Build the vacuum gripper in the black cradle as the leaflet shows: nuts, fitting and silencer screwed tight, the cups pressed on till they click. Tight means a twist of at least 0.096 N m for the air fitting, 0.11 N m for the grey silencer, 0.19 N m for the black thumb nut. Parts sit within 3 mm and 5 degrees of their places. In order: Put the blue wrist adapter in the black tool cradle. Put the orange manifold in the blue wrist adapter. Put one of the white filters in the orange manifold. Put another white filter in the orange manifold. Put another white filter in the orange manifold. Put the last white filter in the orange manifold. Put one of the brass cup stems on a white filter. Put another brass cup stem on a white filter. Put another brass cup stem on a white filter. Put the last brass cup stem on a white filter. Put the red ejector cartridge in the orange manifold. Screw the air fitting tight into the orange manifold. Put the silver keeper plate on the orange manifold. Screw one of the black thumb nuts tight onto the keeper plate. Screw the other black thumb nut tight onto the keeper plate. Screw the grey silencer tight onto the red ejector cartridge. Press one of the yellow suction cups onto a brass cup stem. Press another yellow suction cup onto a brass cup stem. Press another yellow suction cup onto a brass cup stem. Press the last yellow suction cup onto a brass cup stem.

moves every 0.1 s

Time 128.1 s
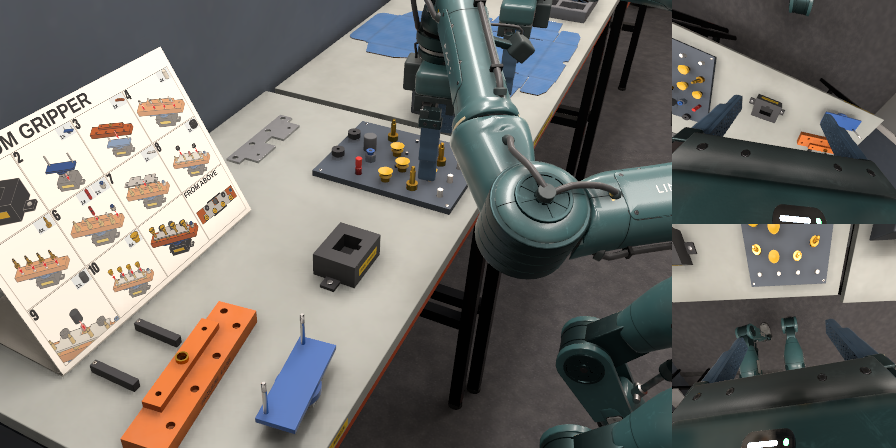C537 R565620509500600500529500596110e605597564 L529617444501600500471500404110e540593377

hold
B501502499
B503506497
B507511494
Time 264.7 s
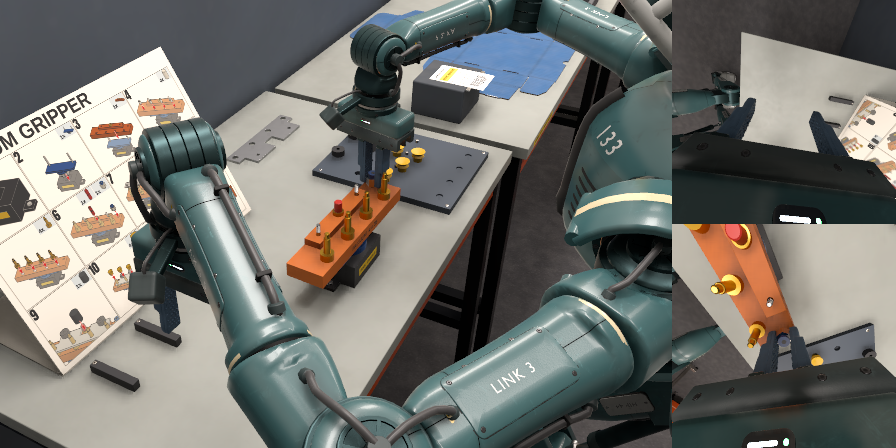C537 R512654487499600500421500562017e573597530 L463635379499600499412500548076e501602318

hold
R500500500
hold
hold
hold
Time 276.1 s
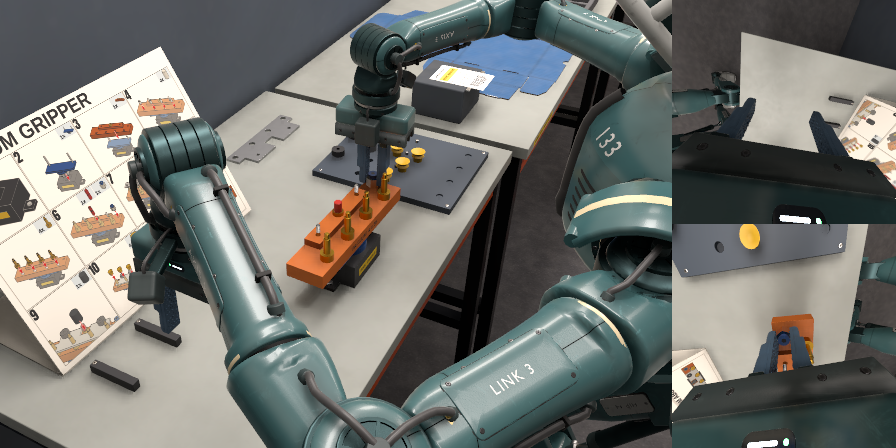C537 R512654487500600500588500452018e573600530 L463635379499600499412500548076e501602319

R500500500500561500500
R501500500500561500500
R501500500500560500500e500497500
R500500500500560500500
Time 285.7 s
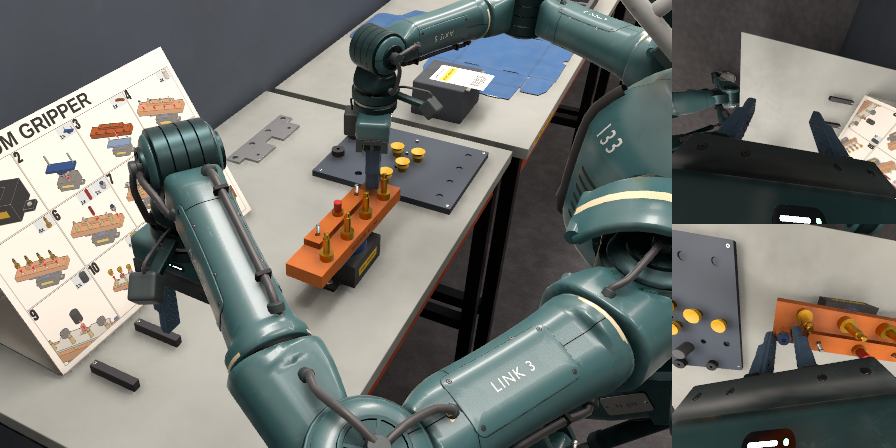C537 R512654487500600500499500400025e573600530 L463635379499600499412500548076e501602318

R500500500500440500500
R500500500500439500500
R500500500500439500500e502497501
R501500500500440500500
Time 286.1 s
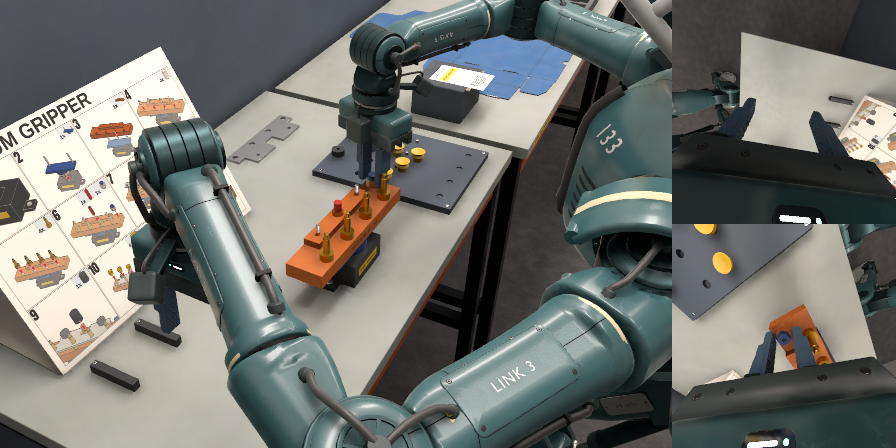C537 R512654487500600500576500435025e573600530 L463635379499600499412500548076e501602318

R500500500500440500500
R500499500500440500500
R500500500500440500500
R500500500500439500500
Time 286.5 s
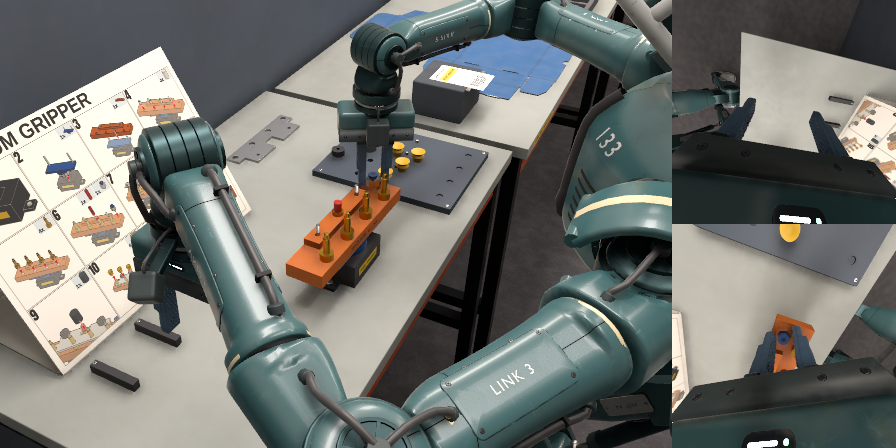C537 R512654487500600500599500516025e573601530 L463635379499600499412500548076e501602319

R500500500500439500500
R500500500500440500500
R500500500500440499500
R500500500500440499488e500498500
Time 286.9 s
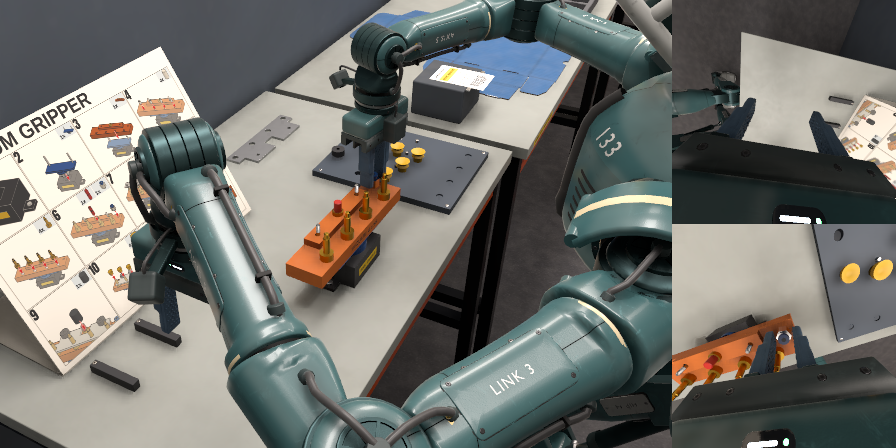C537 R512654487500600500551500586025e573602530 L463635379499600499412500548076e501602319

R500500500500457500500
R500500500500480500500
hold
R500500500500501500500
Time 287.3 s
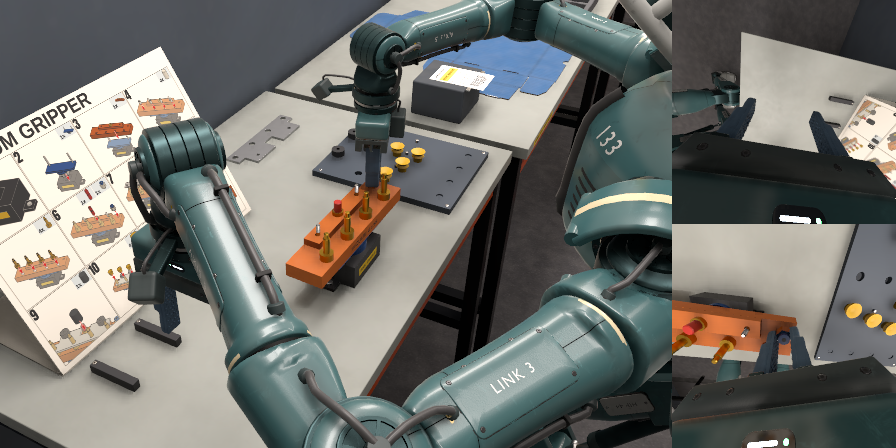C537 R512654487500600500514500599018e573601530 L463635379499600499412500548076e501602318

R500501500500517500493
R500501500500539500504
R500500500500553500500
R500500500500556500500
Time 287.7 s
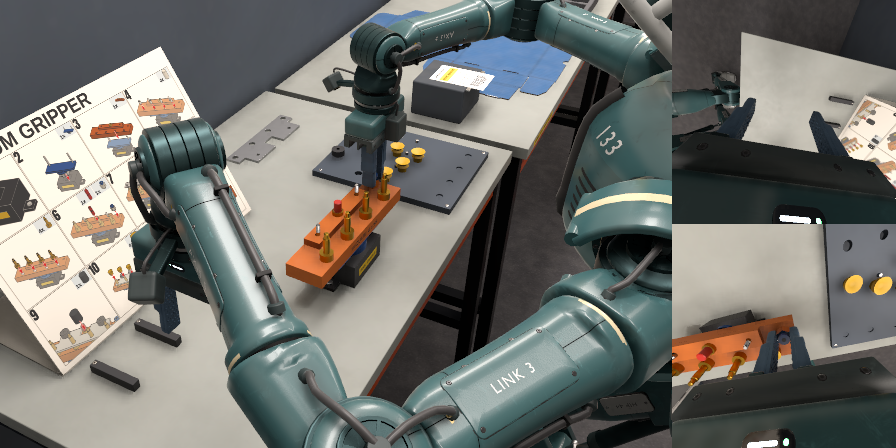C537 R512654487500600500557500582017e573601530 L463635379499600499412500548076e501602318

R500500500500557500500
R500500500500557500500
R500500500500557500500e499496499
R500500500500557500500
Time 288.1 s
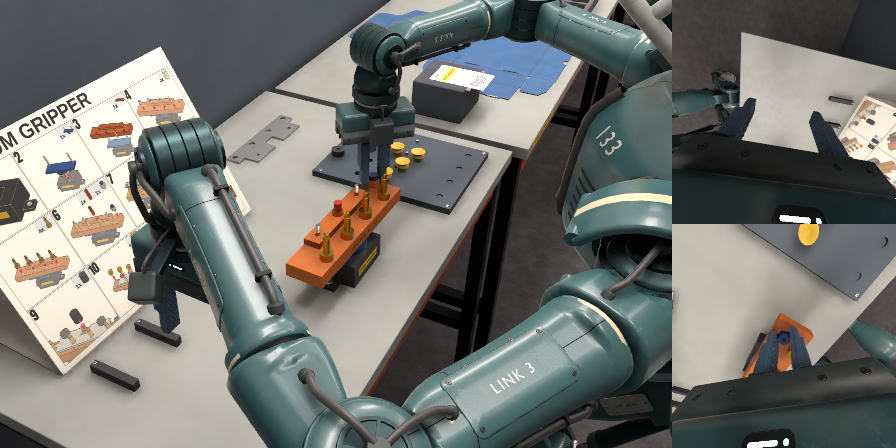C537 R512654487500600500599500514017e573601530 L463635379499600499412500548076e501602318

R500500500500557500500
R500500500500557500500
R500500500500557500500
R500500500500557500500
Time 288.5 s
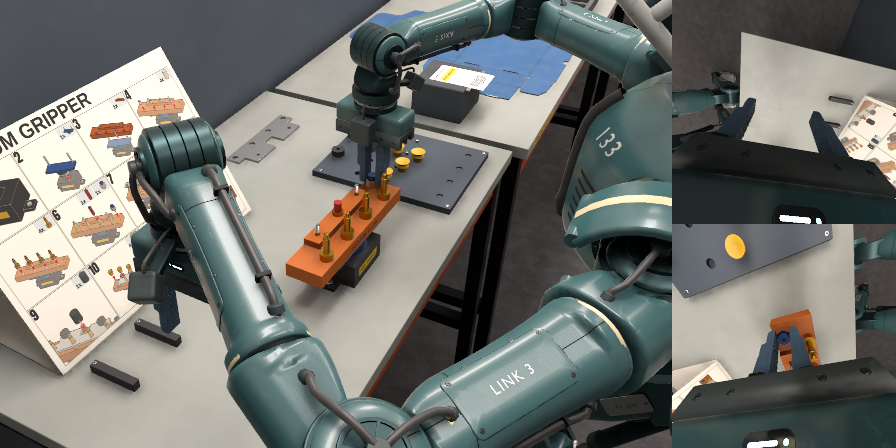C537 R512654487500600500578500437017e573600530 L463635379499600499412500548076e501602319

R500500500500557500500
R500500500500556500500
R500500500500547500500e500497500
R500500500500533500500
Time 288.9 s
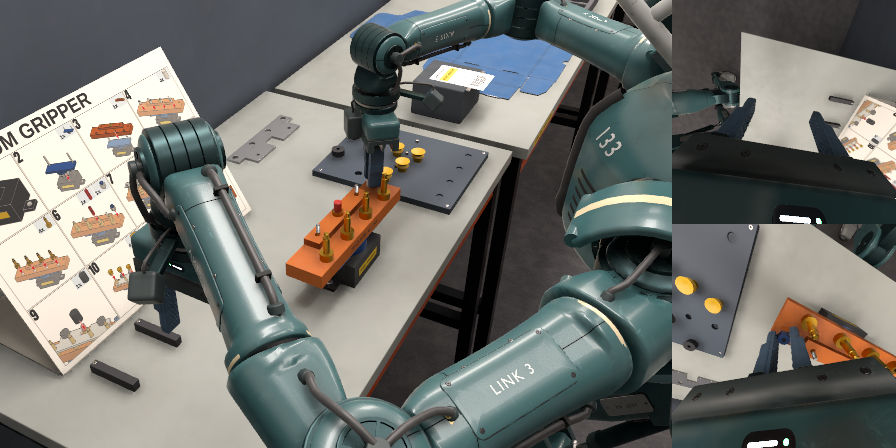C537 R512654487500600500512500401017e573600530 L463635379499600499412500548076e501602318

R500500500500524500500
R500500500500522500500
R500500500500522500500
R500500500500521500500
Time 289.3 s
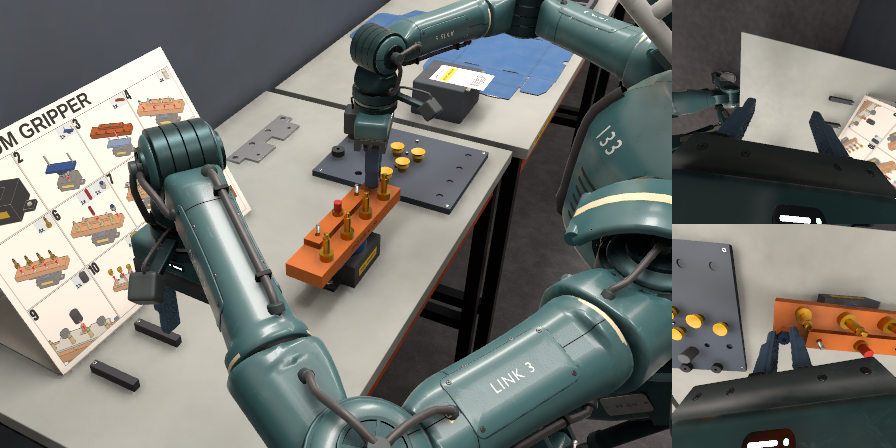C537 R512654487500600500478500402017e573600530 L463635379499600499412500548076e501602318

R500500500500521500500
R500500500500522500500
R500500500500522500500
R500500500500521500500
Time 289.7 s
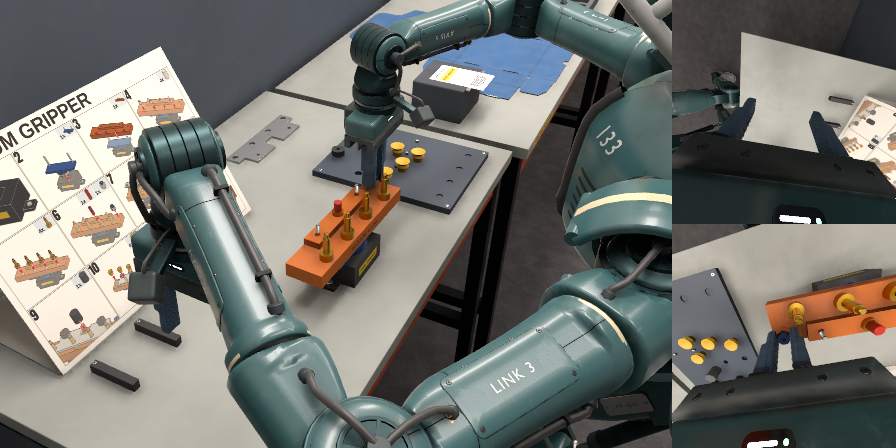C537 R512654487500600500449500414017e573600530 L463635379499600499412500548076e501602318

R500500500500517500500
R500500500500512500500
R500500500500509500500
R500500500500497500500
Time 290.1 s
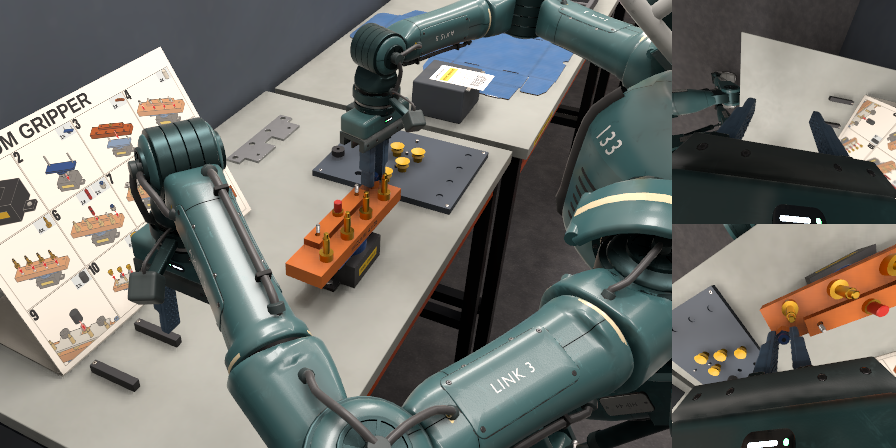C537 R512654487500600500434500425018e573600530 L463635379499600499412500548076e501602318

hold
hold
hold
hold
R500500500500504500500
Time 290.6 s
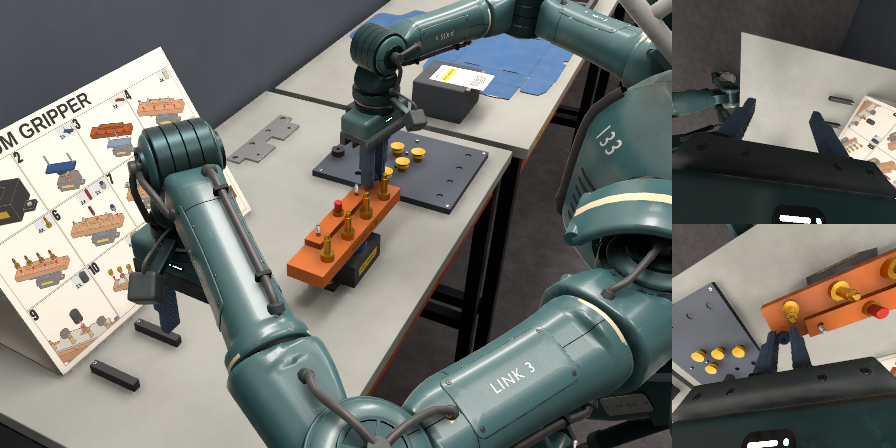C537 R512654487500600500437500422017e573600530 L463635379499600499412500548076e501602318

R500500500500508500500
R500500500500507500500
R500500500500504500500
hold
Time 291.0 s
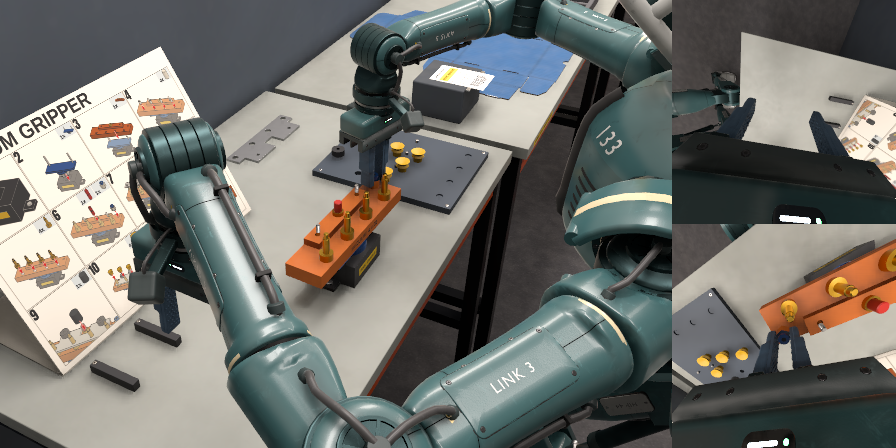C537 R512654487500600500432500427018e573600530 L463635379499600499412500548076e501602318

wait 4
R500501500
hold
hold
R500501500500501500515
R500501500500501500507
hold
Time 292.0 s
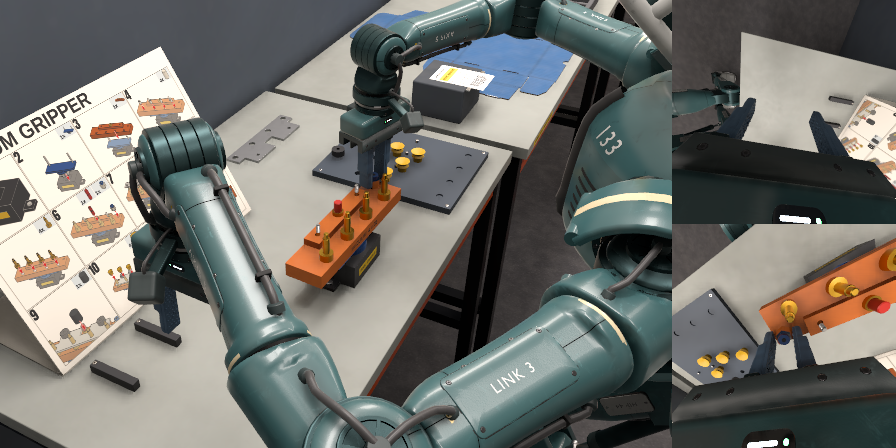C537 R512654487500600500432500427025e573600530 L463635379499600499412500548076e501602318

hold
hold
hold
R500492500
R500485500
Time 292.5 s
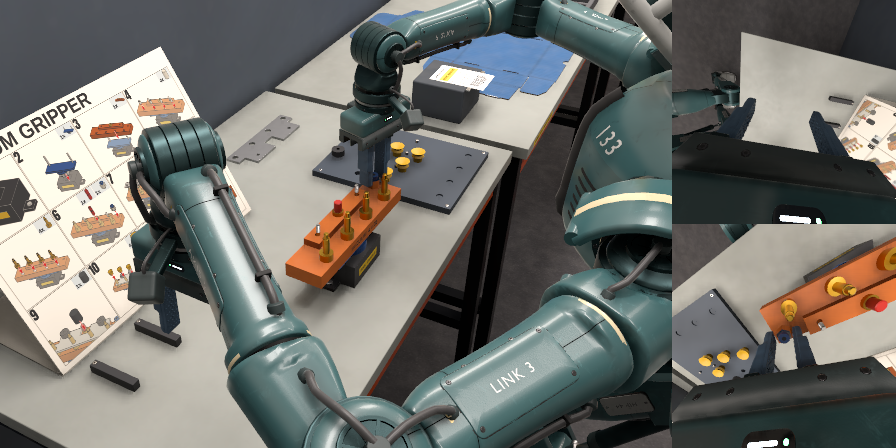C537 R512652487500600500431500427025e573599530 L463635379499600499412500548076e501602318

R501480502
R504481505500502500500
R507484510500509500500
R511488514500518500540
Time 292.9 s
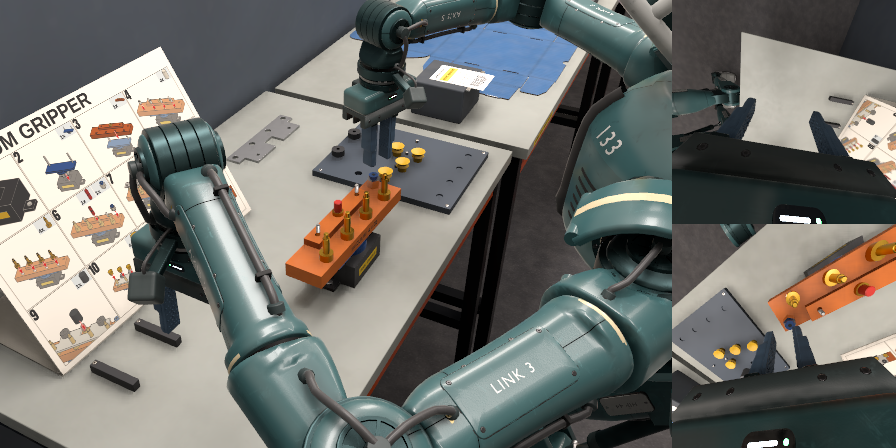C537 R514645490499600500425500433025e575596531 L463635379499600499412500548076e501602318

R519488523500528499540
R526485531500536500540
R530483537500541500536
R531482538500542499500
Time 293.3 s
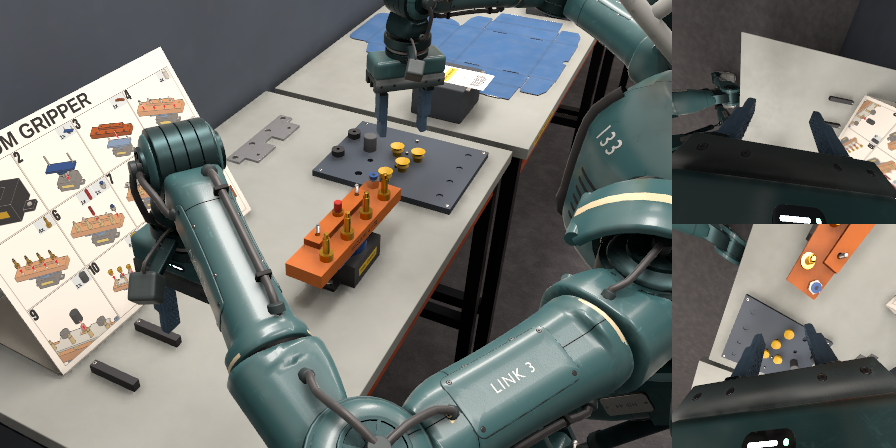C537 R525639503499600500402499480060e588594537 L463635379499600499412500548076e501602318

R530481538500542499500
R529483536500540499500e538492509
R525486530500533500500
R519489522500526500500
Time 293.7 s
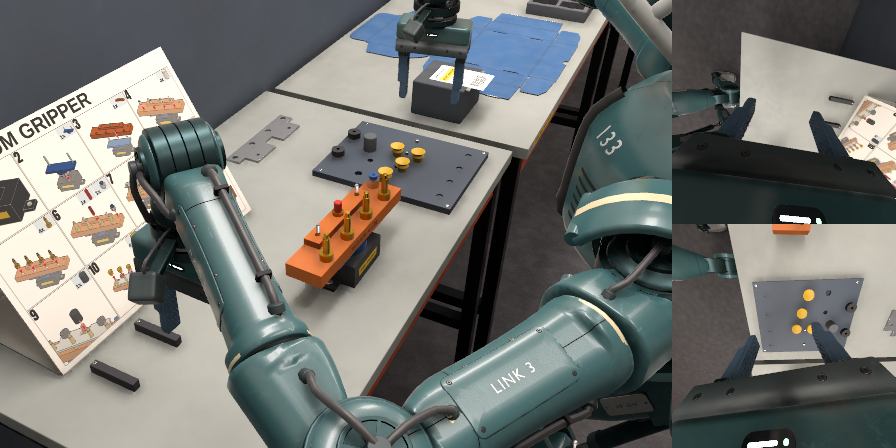C537 R537632516499600500405500532074e604592541 L463635379499600499412500548076e501602318

R512494515500518499500
R508499510500512499500
R504505506500506500500
R502509503
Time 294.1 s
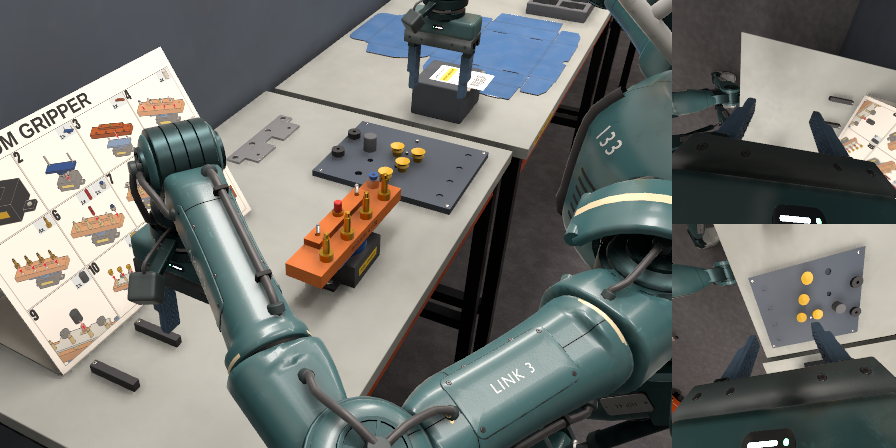C537 R539632520500600499412500547074e609592542 L463635379499600499412500548076e501602318

R501508501
hold
hold
hold
B504499500
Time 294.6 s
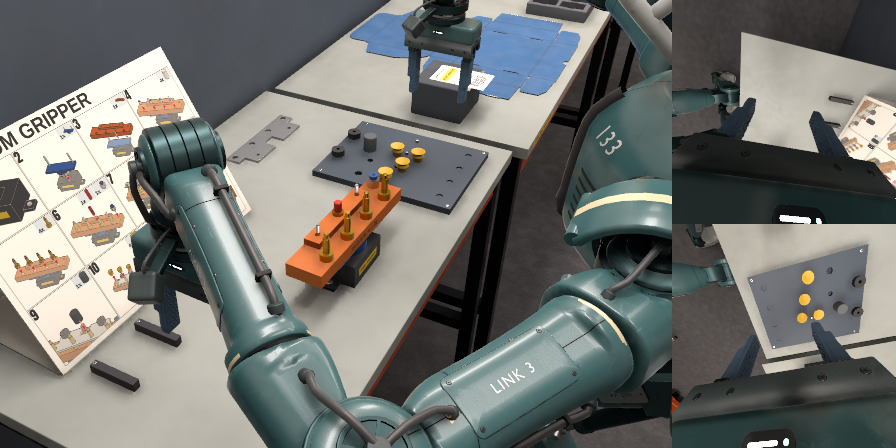C537 R540634520500600500412500547074e610593542 L463635379499600499412500548076e501602318

B514495500
R499500500 B529490499
B543485499
R499501501500500499500 B552482499
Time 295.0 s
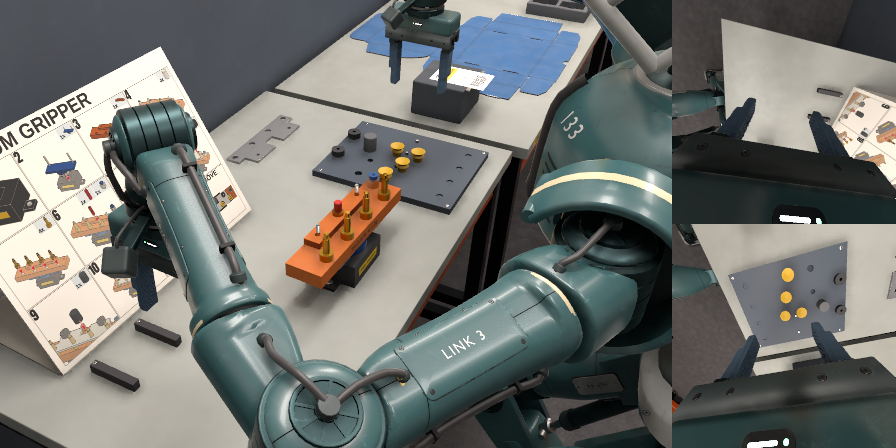C537 R530633530500600500412500547074e602593550 L454635389499600499412499548076e493602327

B555481499
B552482499
R500500500 B544485499
B532489500
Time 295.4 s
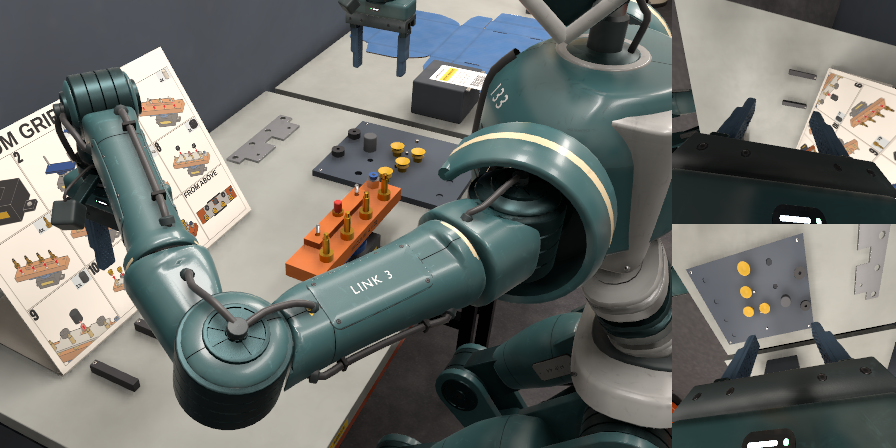C537 R515634547500600500412501547074e587593567 L438635406499600499412500548076e478602344

B517495500
hold
hold
hold
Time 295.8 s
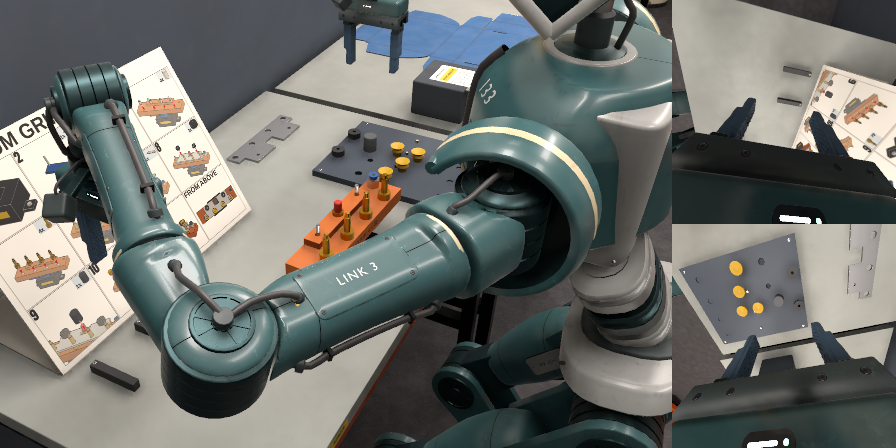C537 R514633548500600500412500547074e583593570 L437635407499600499412500548076e474602347

hold
hold
R500500500
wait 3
R499494500
R498489501
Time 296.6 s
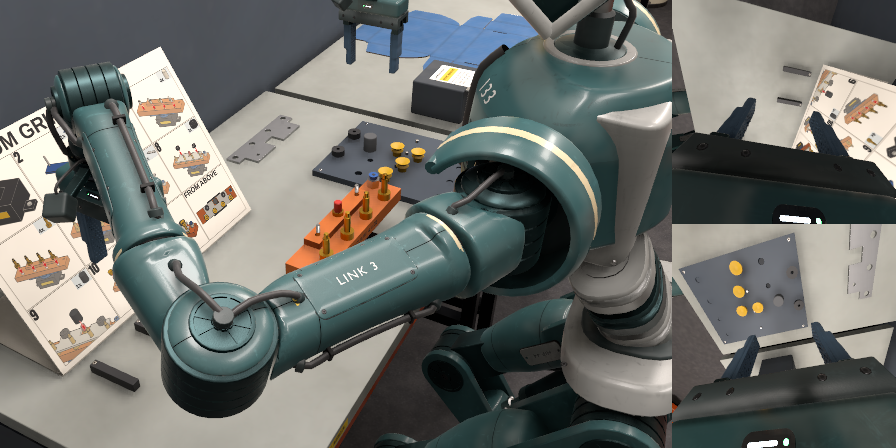C537 R514633548500600500412500547074e583593570 L437635407499600499412500548076e474602347

R491494502
R482505505
R471517508
R464526510
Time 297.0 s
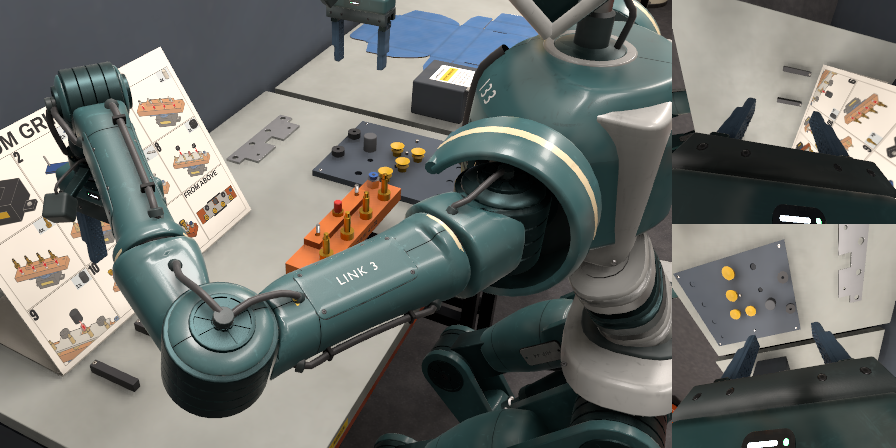C537 R507634550500600500412501547074e577592569 L437635407499600499412500548076e474602347

R460530511
R458532511
R458532511
R458532511
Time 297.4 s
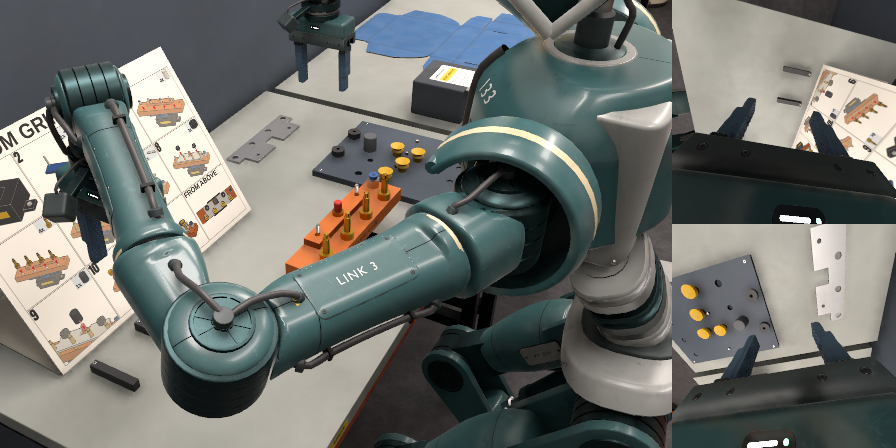C537 R489647555501600499412501547074e563597565 L437635407499600499412500548076e474602347

R458531511
R459531511501499501500
R463529510
R468525509
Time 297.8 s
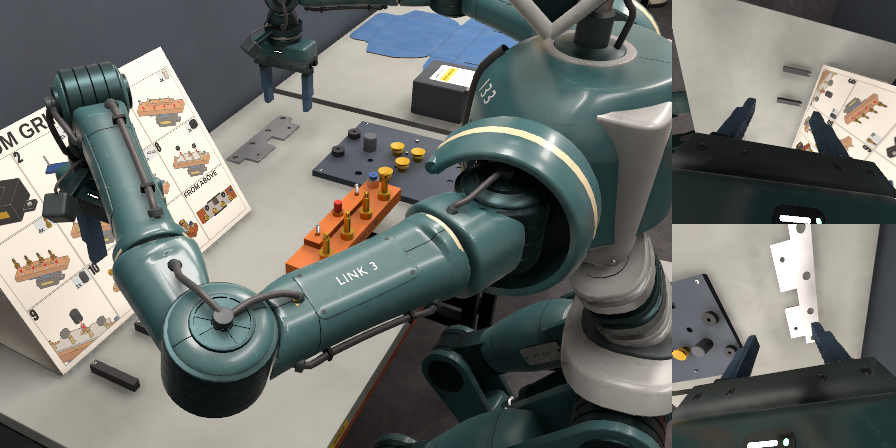C537 R473659560501600500411501546074e547603558 L437635407499600499412500548076e474602347

R478518506500500501500
R488512503
R495506502
R498502501
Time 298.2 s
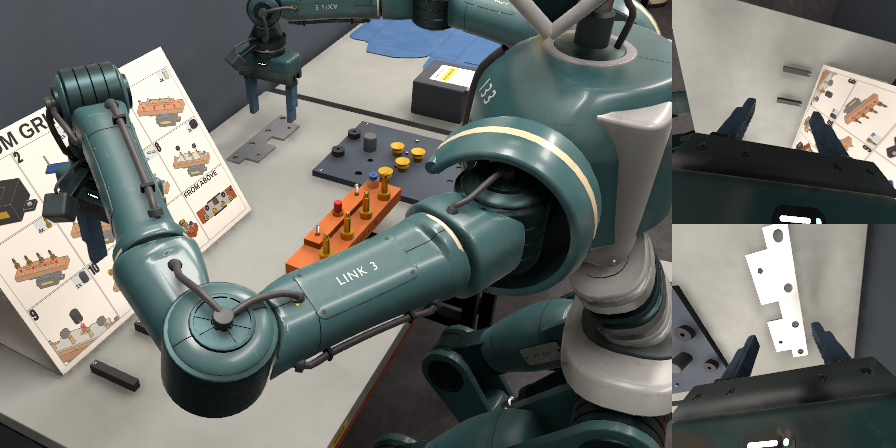C537 R467665561500600500411500546074e540606553 L437635407499600499412500548076e474602347

hold
hold
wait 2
R500505501
R500511502
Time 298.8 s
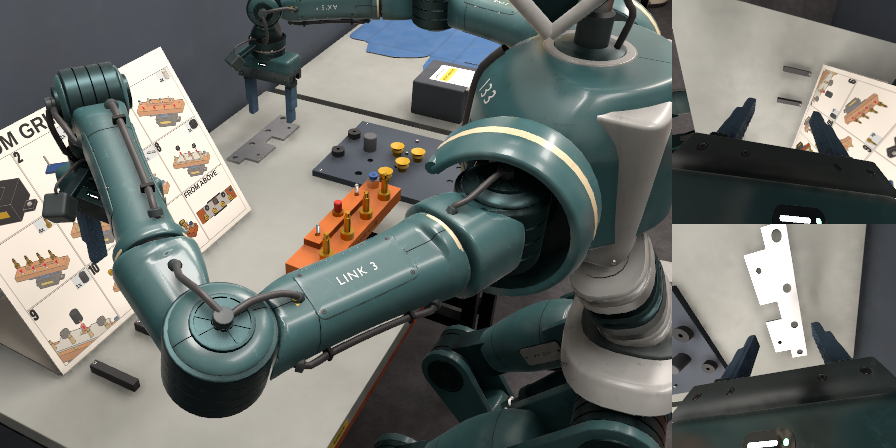C537 R466665562500600500411500546074e540606553 L437635407499600499412500548076e474602347

R500519501
R500522500
R500519500
R500514501
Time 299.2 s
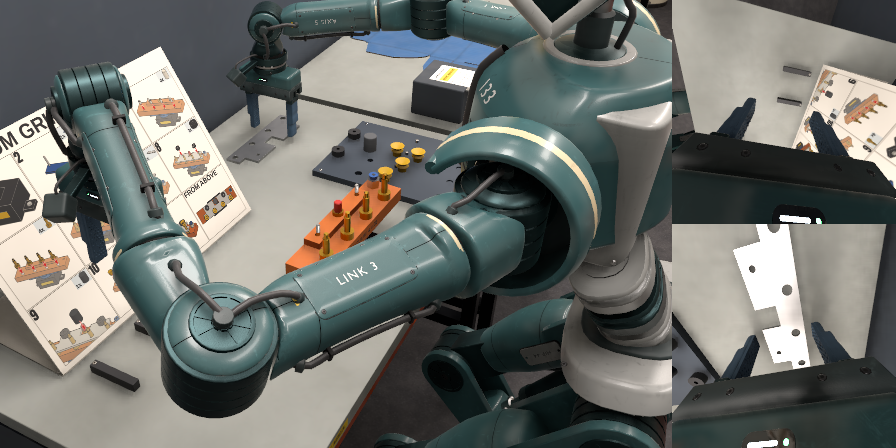C537 R466673562500600500411500546074e540610552 L437635407499600499412500548076e474602347

R500509500
R500506500
R500503500
hold
hold
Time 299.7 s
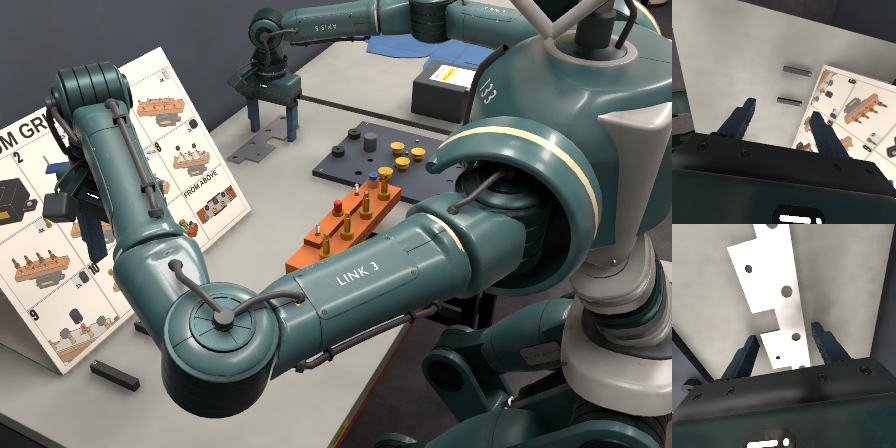C537 R466676562500600500411500546074e540611551 L437635407499600499412500548076e474602347

R500502500500500500460
R500502500500500500460
R500502500500500500460
R500502500500500500460
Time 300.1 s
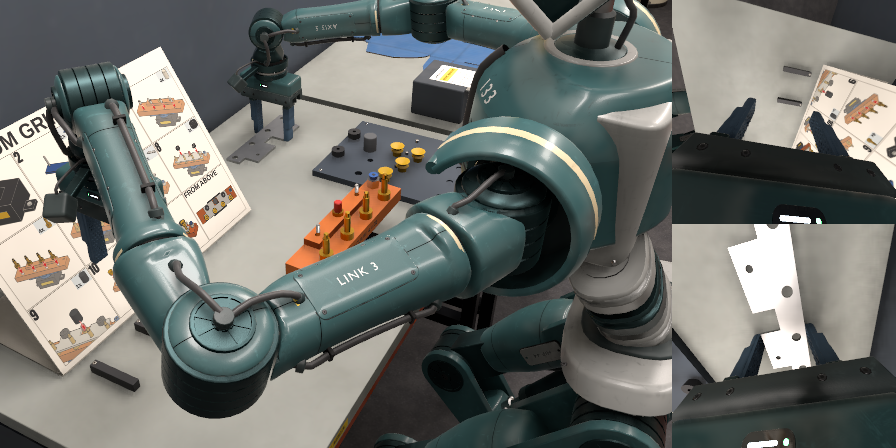C537 R466676562500600500411500546058e540611552 L437635407499600499412500548076e474602347

R500502500500500499460
R500502500500500500490
R500502500500500500490
R500502500500500500490
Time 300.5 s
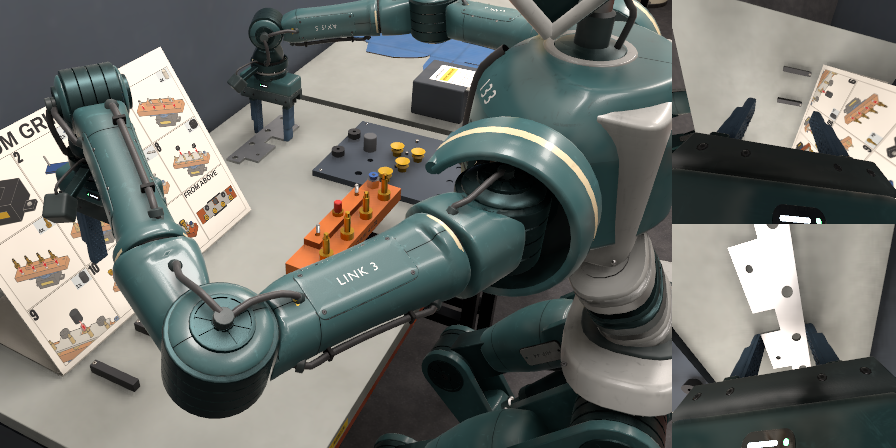C537 R466676562500600500411500546058e540611552 L437635407499600499412500548076e474602347

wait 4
R500494500
R501487499
R501482496500499500500
R503484492500496500500
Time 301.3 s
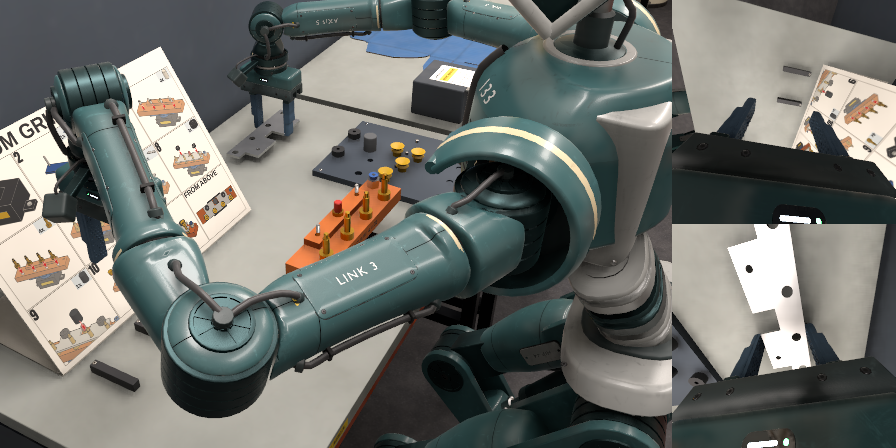C537 R467672561500600500411500546058e541609552 L437635407499600499412500548076e474602347

R505487486500489500500
R508488480500482500500
R513486469499473500500e512489510
R517481459499467499500
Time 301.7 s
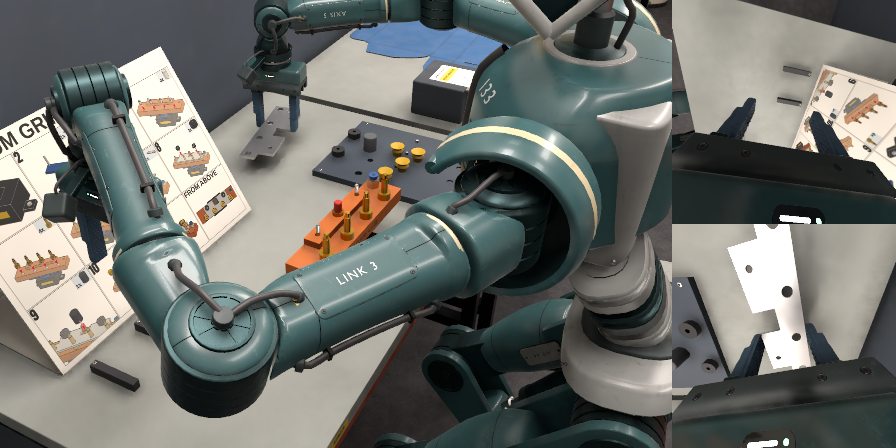C537 R470666553499600500402499522058e545605556 L437635407499600499412500548076e474602347

R519479453500463499500
R519479451500461500500
R520479451499461500500
R519479452499462499500
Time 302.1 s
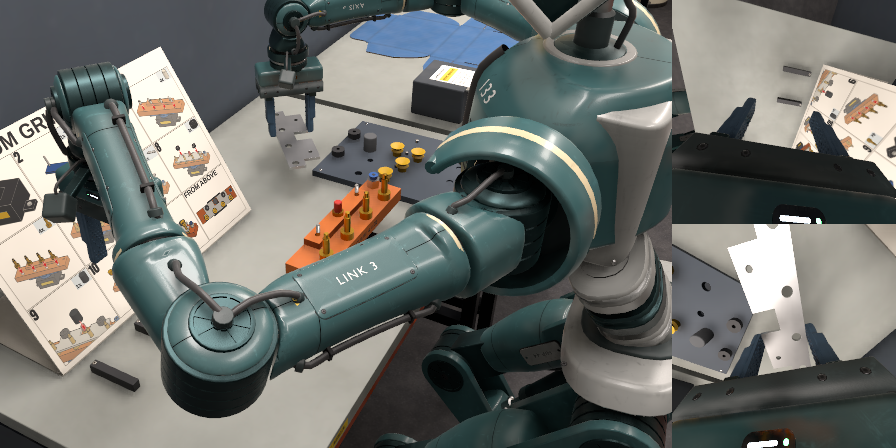C537 R478658533499600501405500468058e548601558 L437635407499600499412500548076e474602347

R517481456499465499500
R514484462500468500500
R511488473500473500500
R508491479499478499500
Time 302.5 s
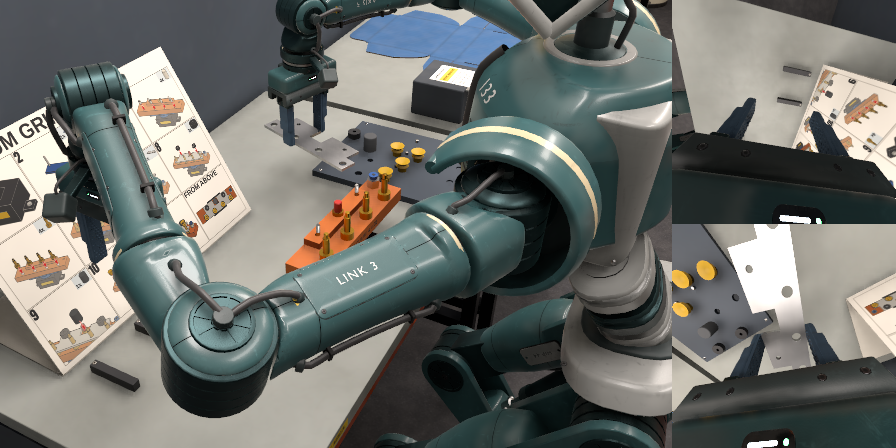C537 R484651517500600501430500429058e547598557 L437635407499600499412500548076e474602347

R509489475499481499500
R513487468500481500500
R513487467500480500500
R512489471500481500500
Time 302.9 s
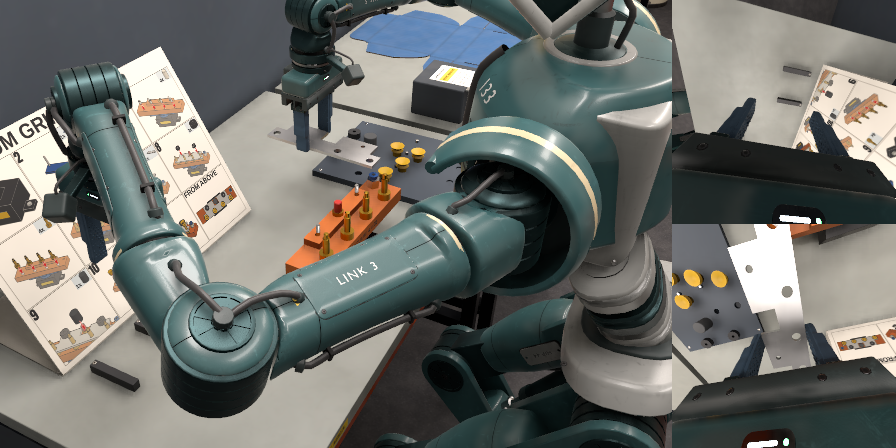C537 R489646505500600501453500412058e544596555 L437635407499600499412500548076e474602347

R511491472499481500500
R511493472500481500500
R510495475500482500500
R509497477500482500500
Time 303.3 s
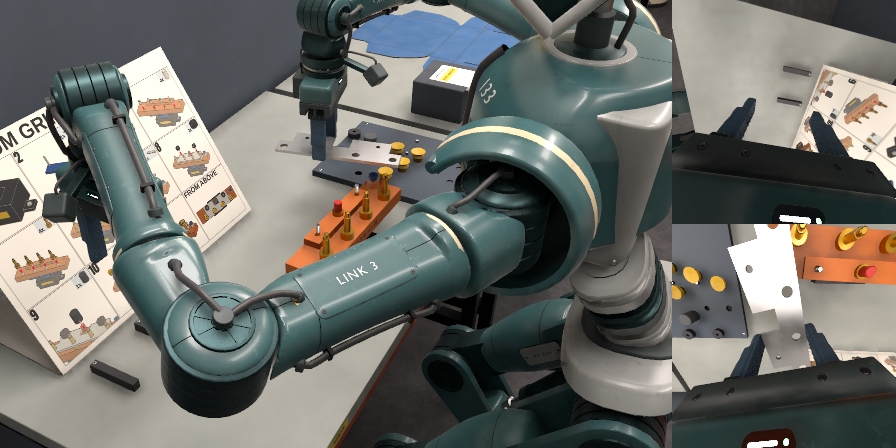C537 R493643494499600501479501402058e540594551 L437635407499600499412500548076e474602347

R512497471499475499500e488496488
R515497461499466499500e483494482
R518497453500461500500e479495477
R521496449500460500500e476498472
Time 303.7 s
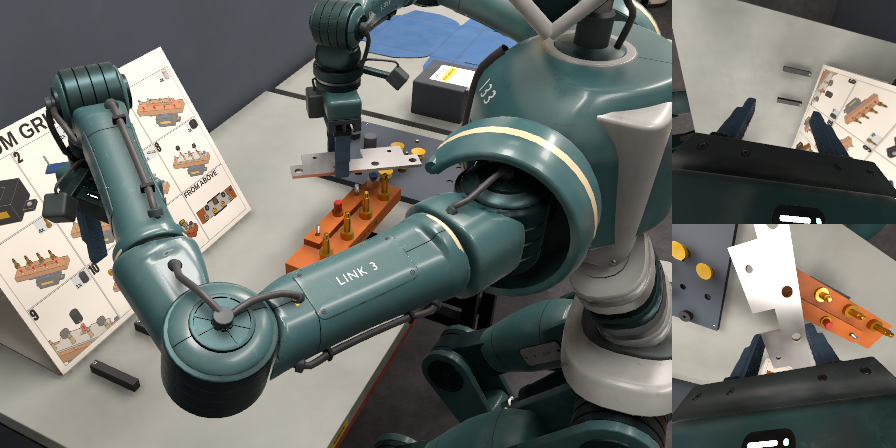C537 R499642479500600500524500403058e533592544 L437635407499600499412500548076e474602347

R521496448500459500500
R521496449499460500500
R518497455499464500500
R515497463499470500500
